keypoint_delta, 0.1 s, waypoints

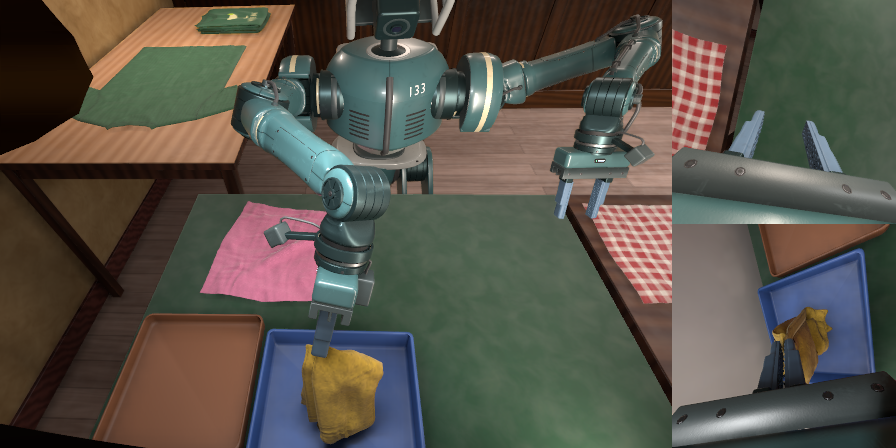R -35 454 215, -23 87 -43, 4 45 89, 4. L 445 507 501, 0 94 -35, -100 0 2, 50. Base. Camera 1448, -3 73 69, 100 3 0

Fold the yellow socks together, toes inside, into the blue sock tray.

R502522547502511518502504511 L500500501500500499500500498 B500500500
